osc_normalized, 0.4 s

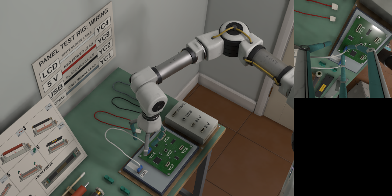R 544 -49 79, 7 -1 -100, -98 16 -7, 53, tips 0 -51 199, 20 13 200, -21 12 200. Base. Camera 142 731 1437, 29 -56 -78, -89 -46 0

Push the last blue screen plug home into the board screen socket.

[0.001, 0.000, -0.039, -0.040, 0.004, 0.000, 0.39, 0.000, 0.000, 0.000, 0.000, 0.000, 0.000, 0.000, 0.000, 0.000, 0.000, 0.000, 0.000]
